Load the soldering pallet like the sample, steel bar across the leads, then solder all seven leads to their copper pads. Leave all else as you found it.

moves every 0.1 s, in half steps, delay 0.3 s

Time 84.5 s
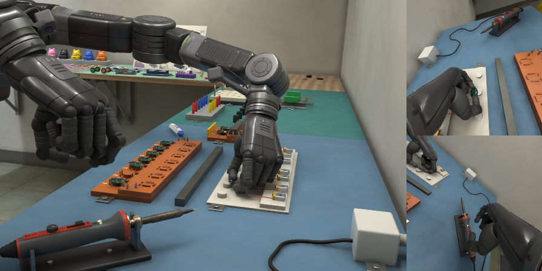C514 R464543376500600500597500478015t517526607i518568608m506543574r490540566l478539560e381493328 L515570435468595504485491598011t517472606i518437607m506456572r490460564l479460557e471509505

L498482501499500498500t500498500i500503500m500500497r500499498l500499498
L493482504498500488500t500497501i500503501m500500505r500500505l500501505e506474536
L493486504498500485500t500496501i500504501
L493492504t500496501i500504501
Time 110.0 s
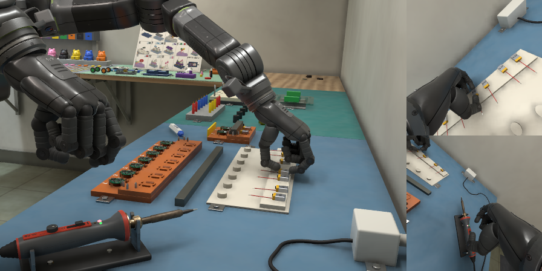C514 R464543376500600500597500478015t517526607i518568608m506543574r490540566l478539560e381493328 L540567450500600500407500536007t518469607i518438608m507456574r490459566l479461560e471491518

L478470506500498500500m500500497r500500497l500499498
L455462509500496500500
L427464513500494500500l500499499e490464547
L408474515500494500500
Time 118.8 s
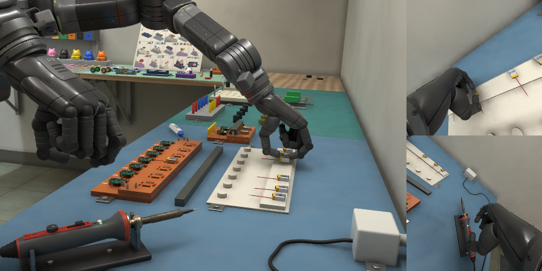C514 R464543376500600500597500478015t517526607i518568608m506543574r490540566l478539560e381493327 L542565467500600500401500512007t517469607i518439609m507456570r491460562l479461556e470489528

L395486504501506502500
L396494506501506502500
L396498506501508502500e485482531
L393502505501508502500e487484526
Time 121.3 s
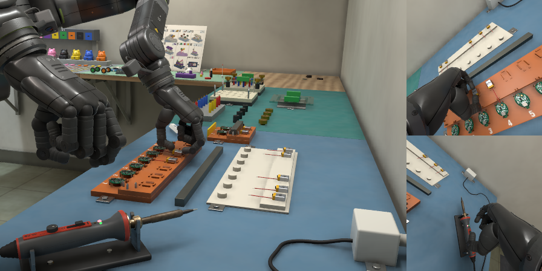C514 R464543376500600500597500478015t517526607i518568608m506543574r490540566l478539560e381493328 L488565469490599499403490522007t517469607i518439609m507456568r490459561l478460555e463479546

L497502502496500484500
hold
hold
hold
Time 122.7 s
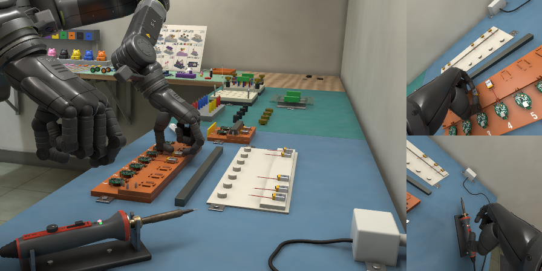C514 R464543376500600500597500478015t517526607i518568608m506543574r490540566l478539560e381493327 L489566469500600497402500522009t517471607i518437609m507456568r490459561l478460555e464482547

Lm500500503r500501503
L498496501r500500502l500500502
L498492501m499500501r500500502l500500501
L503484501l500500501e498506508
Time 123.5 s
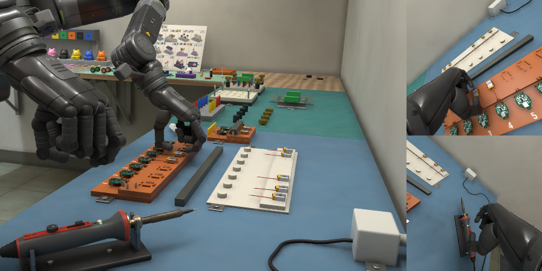C514 R464543376500600500597500478015t517526607i518568608m506543574r490540566l478539560e381493328 L489564469500600497402501522014t517473607i517433608m506456573r490460566l478461559e463482548

L607492523502504499500
L606494521
L604504522502502499500
L606506521502502499500
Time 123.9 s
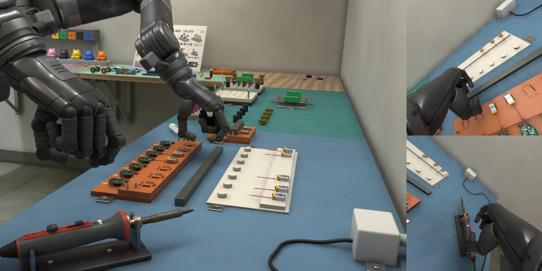C514 R463543376500600500597500478015t517526607i518568608m506543574r490540566l478539560e381493328 L503559471499600498403500522014t517473607i517433608m506456574r490460566l478461560e462480550

L606510521e518520467
L603516520502502499500e518524462
L590522518e520536461
L572526514501502497500e515536466
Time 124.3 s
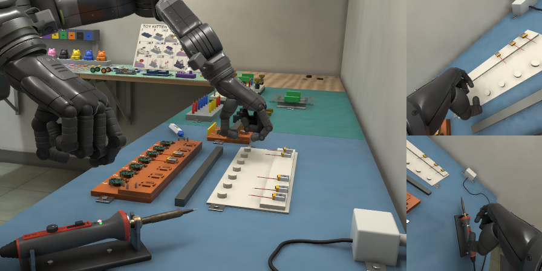C514 R464543376500600500597500478015t517526607i518568608m506543574r490540566l478539560e381493328 L525559476499600499403500525014t517473607i517433608m506456574r490460566l478461560e464483547

L541520512
hold
hold
hold
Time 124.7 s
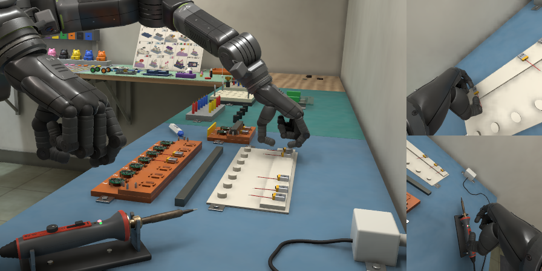C514 R464543376500600500597500478015t517526607i518568608m506543574r490540566l478539560e381493327 L544564479499600500403499526014t517473607i517433608m506456574r490460566l478461560e468489539

hold
hold
hold
hold
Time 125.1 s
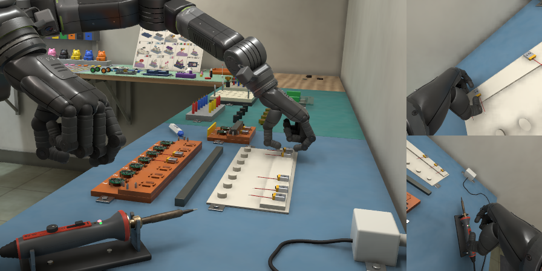C514 R463543376500600500597500478015t517526607i518568608m506543574r490540566l478539560e381493327 L546565480500600500403500526013t517473607i517433608m506456574r490460566l478461560e468490538

hold
L498498501
L498500501
L499504498
L501510497500502500500
L501510497
L500508500
hold
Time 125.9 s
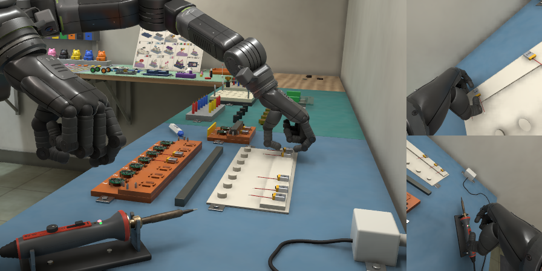C514 R464543376500600500597500478015t517526607i518568608m506543574r490540566l478539560e381493328 L546566480500600500403500526013t517473607i517433608m506456574r490460566l478461560e469491538

hold
hold
Lt500495500i500505500
hold
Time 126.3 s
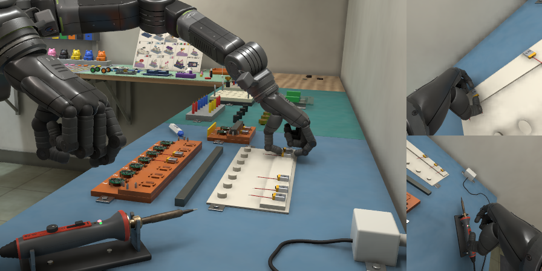C514 R464543376500600500597500478015t517526607i518568608m506543574r490540566l478539560e381493327 L547568479500600500404500527013t517473607i517433608m506456574r490460566l478461560e469492537

Li500505500
Li500505500
Lt500502499i500501499
Lt500501499i500502499m500500498r500500498l501500498
L498496501i500501499m500500497r500500497
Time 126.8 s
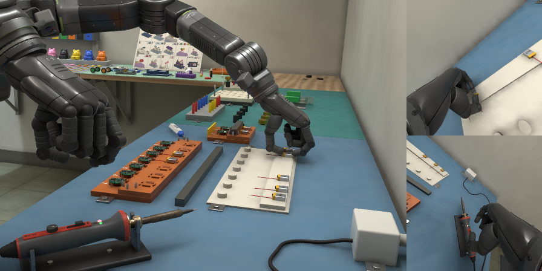C514 R464543376500600500597500478015t517526607i518568608m506543574r490540566l478539560e381493328 L547568479500600500404500527007t517469607i518437608m506456574r490460566l478461560e469492537

L498490501t500498499i500503499m500500497r500500497l501500497
L485478502m500500497r500500497
L464466502m500500497r500499498l500499498
L439462502500498500500
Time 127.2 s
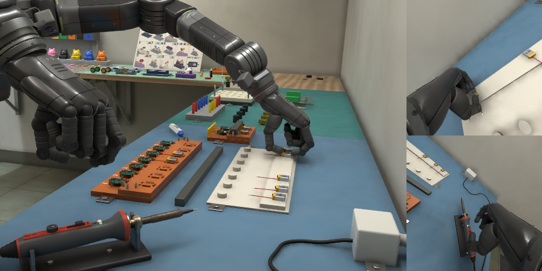C514 R464543376500600500597500478015t517526607i518568608m506543574r490540566l478539560e381493328 L547568479500600500404500527008t517470606i518439607m507456572r490460564l479461558e469492537

L414468502r500499499e478458542
L398478502500498500500l500500499
L396486503500498500500e476492552
L396494503
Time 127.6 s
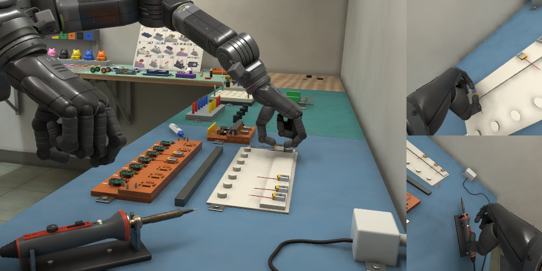C514 R464543376500600500597500478015t517526607i518568608m506543574r490540566l478539560e381493327 L540562479500600500404500527007t517470606i518439608m507456569r490459561l479460556e467487542

L394498502499498503500
L394500502
L394504502500498500500
L402510502500498500500e490500515
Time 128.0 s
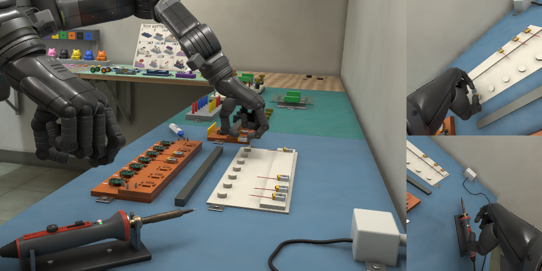C514 R463543376500600500597500478015t517526607i518568608m506543574r490540566l478539560e381493327 L520559479501600500403501525007t517470606i518439608m507456568r490459561l478460555e462484552

L413520501501498502500
L438520500
L469516501
hold
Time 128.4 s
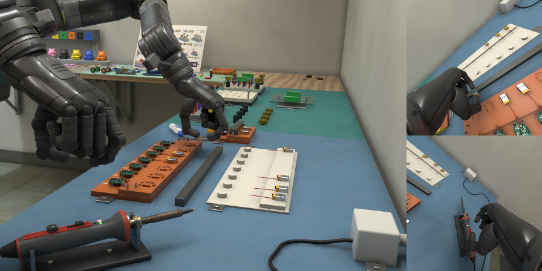C514 R463543376500600500597500478015t517526607i518568608m506543574r490540566l478539560e381493328 L499560480501600500403501524007t517470606i518439608m507456568r490459561l478460555e458484559

hold
hold
hold
hold
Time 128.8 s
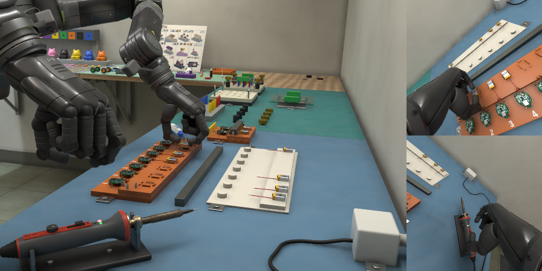C514 R464543376500600500597500478015t517526607i518568608m506543574r490540566l478539560e381492328 L491563480500600500403500523007t517470606i518439608m507456568r490459561l478460555e458485559

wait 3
L497502499497496511500
L499506498496494521500
L499506498499496519500
L500504500
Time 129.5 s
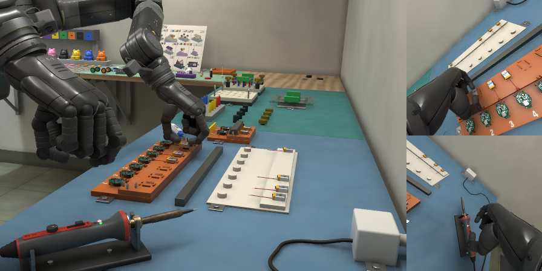C514 R464543376500600500597500478015t517526607i518568608m506543574r490540566l478539560e381492328 L491563480499600500403499523007t517470606i518439608m507456568r490459561l478460555e458485559

L500502500
L503500501498500497500
L499500503496500489500
L497500502495500480500
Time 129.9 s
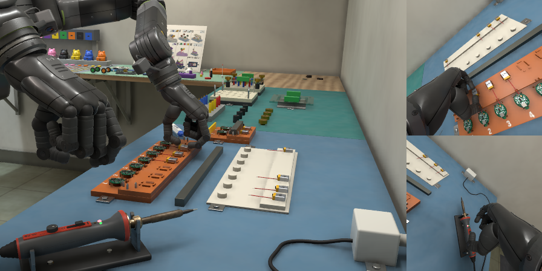C514 R464543376500600500597500478015t517526607i518568608m506543574r490540566l478539560e381492328 L491565479489599499403489521007t517470606i518439608m507456568r490459561l478460555e459485558

L495500503496500484500
L497498499498500492500
hold
hold
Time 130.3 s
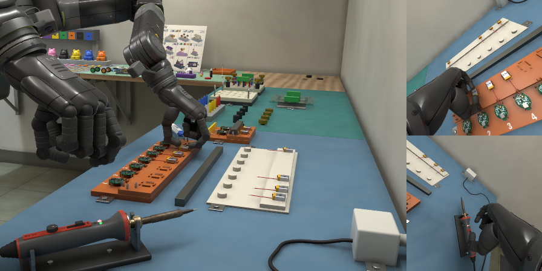C514 R464543376500600500597500478015t517526607i518568608m506543574r490540566l478539560e381492328 L491565479498600497402499521007t517470606i518439608m507456568r490459561l478460555e458487559

hold
Lt500499500i500502500
Lt501500500i500501500
Lt500501500i500499500
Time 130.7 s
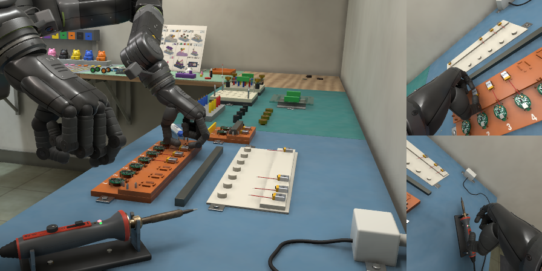C514 R464543376500600500597500478015t517526607i518568608m506543574r490540566l478539560e381492328 L491565479500600496402500521007t517470606i518439608m507456568r490459561l478460555e458488560

Lt500502500i500498499
Lt500503500i500497500
Lt500503500i500495500m500500503r500500502l500500502
Lm500500504r500501503
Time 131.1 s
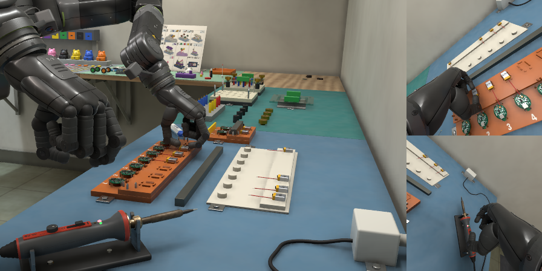C514 R464543376500600500597500478015t517526607i518568608m506543574r490540566l478539560e381492328 L491565479499600496402500521008t517470606i518438608m507456568r490459561l478460555e458488560

Lm500500504l500500503
L498496501m500500503r500500502
L498488501r500500502e499486498
L512478505r500500502l501500501
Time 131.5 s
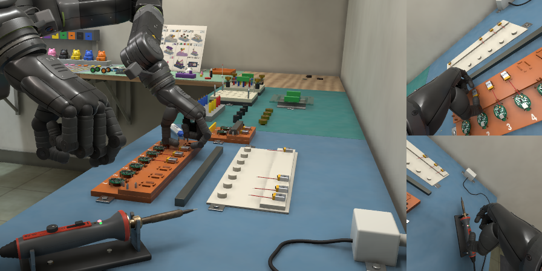C514 R464543376500600500597500478015t517526607i518568608m506543574r490540566l478539560e381492328 L491565479499600496402500521013t517473606i518433608m507456572r490460563l478460557e458488560

L534468508
L564466512500498500500
L588474517502498499500l500501501
L602486518502498499500e509496483
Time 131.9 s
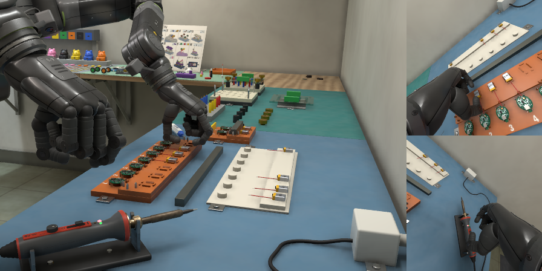C514 R464543376500600500597500478015t517526607i518568608m506543574r490540566l478539560e381493328 L493563479499600497402500521014t517473607i518433608m507456574r490460566l479460559e458486560

L608494520502498499500e514500476
L608500520502498499500e517502472
L606502521502498499500e519508469
L606510521502498499500e524518461
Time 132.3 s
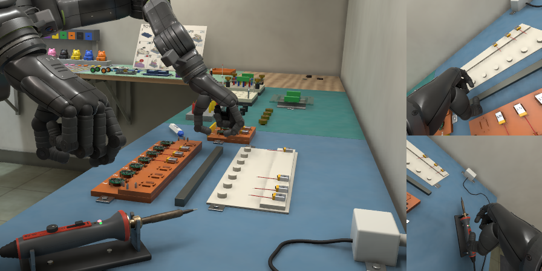C514 R464543376500600500597500478015t517526607i518568608m506543574r490540566l478539560e381493328 L511559483499600498402500520014t517473607i518433608m507456574r490460566l479461559e458484559

L605514519e526522456
L598518519501498497500
L583526518503498496500
L557524512
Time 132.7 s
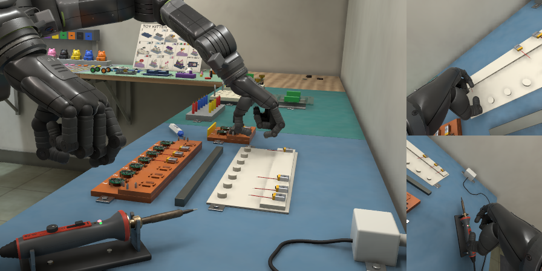C514 R464543376500600500597500478015t517526607i518568608m506543574r490540566l478539560e381493328 L533560487499600499402499518014t517473607i518433608m507456574r490460566l479461560e462486552

L526514506
hold
hold
hold
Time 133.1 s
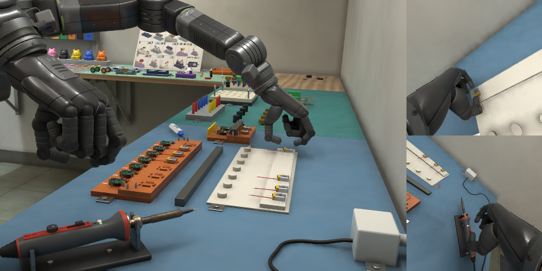C514 R464543376500600500597500478015t517526607i518568608m506543574r490540566l478539560e381493327 L549565490500600500402500518014t517473607i518433608m507456574r490460566l479461560e467492544

hold
hold
hold
hold
hold
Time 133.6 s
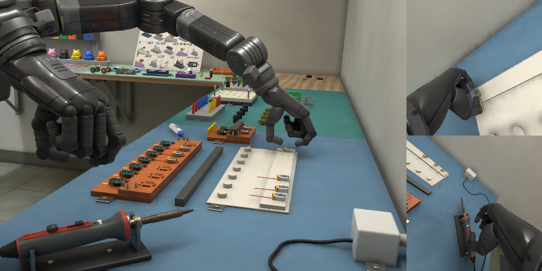C514 R464543376500600500597500478015t517526607i518568608m506543574r490540566l478539560e381493328 L549565490500600500402500518014t517473607i518433608m507456574r490460566l479461560e467492543

L499504498
L501510497
L499510498
L500506500
L498502501
hold
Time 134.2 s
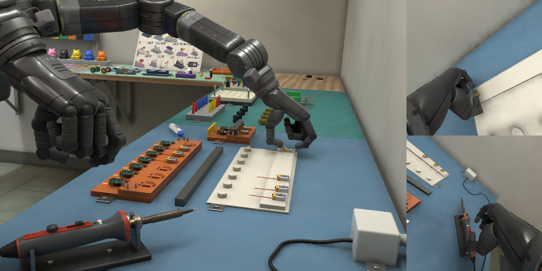C514 R464543376500600500597500478015t517526607i518568608m506543574r490540566l478539560e381493328 L549567489500600500402500518014t517473607i518433608m507456574r490460566l479461560e467493543

hold
Lt500497500i500503500
Lt500495500i500505500
Li500505500
Lt500497500i500505500
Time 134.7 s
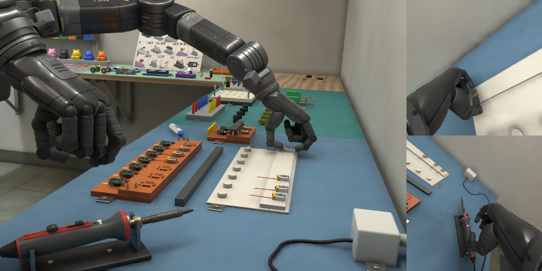C514 R464543376500600500597500478015t517526607i518568608m506543574r490540566l478539560e381493327 L549568489500600500402500518014t517473607i518433608m507456574r490460566l479461560e468494542

Li500505500
Lt500501499i500502499r500500499l500500499
L498498501m500500497r500500497l500499498
L498494501t501497498i501503498l501500497
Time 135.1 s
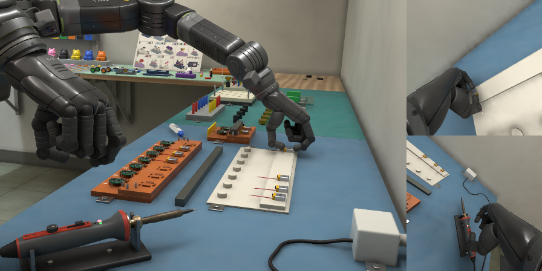C514 R464543376500600500597500478015t517526607i518568608m506543574r490540566l478539560e381493327 L549568489500600500402500518007t517469607i518438608m507456574r490460566l479461560e468494542

L494486501m500500497r500500497l501500497
L476470502t500497499m500500497r500499498l500499498
L453462501r500499498e486466528
L424464504500502500500e475460546
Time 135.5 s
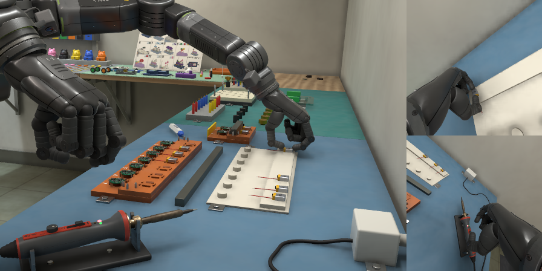C514 R464543376500600500597500478015t517526607i518568608m506543574r490540566l478539560e381493327 L549567489500600500402500518007t518470606i518439608m507456572r490460564l479461558e467494542

L406474504e470466553
L397484505499504503500
L394490502
L394494502501504502500
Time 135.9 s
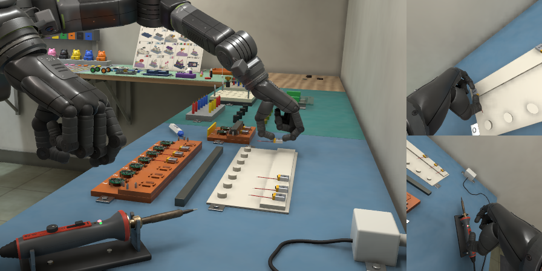C514 R464543376500600500597500478015t517526607i518568608m506543574r490540566l478539560e381493328 L541561489501600500402501518007t518469607i518439608m507456569r490459561l478460555e464488549

L394498502e472494541
L395504504500504500500e474496535
L396508503
L408518503
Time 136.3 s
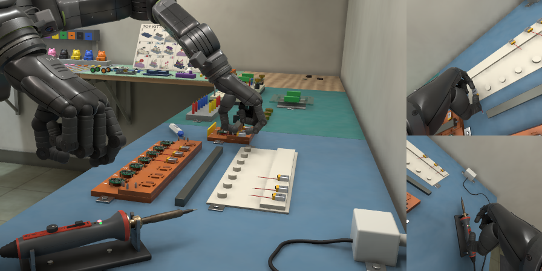C514 R464543376500600500597500478015t517526607i518568608m506543574r490540566l478539560e381493327 L520559490500600500402500520007t518469607i518439608m507456569r490459561l478460555e458485560

L424522504499502503500
L455516502
L482506501
hold
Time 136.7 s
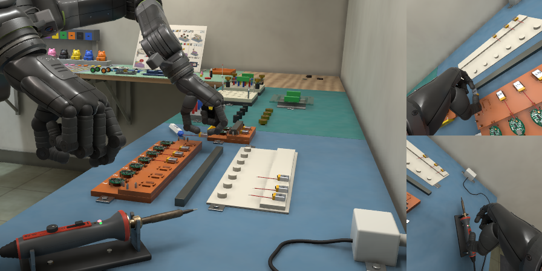C514 R463543376500600500597500478015t517526607i518568608m506543574r490540566l478539560e381493328 L499561490501600500402501522007t518469607i518439608m507456569r490459561l478460555e452485567

hold
hold
hold
hold
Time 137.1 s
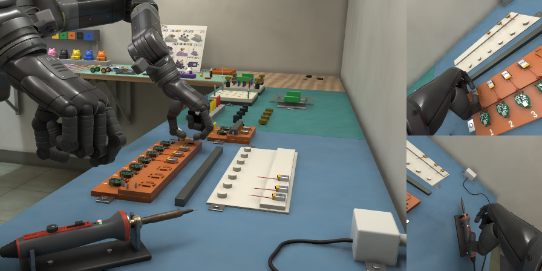C514 R464543376500600500597500478015t517526607i518568608m506543574r490540566l478539560e381493328 L494563490500600500403500523007t518469607i518439608m507456569r490459561l478460555e452487569

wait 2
L500502500503502510500
L499506498505504520500e509506491
L499506498504504519500
L497506499
L500502500
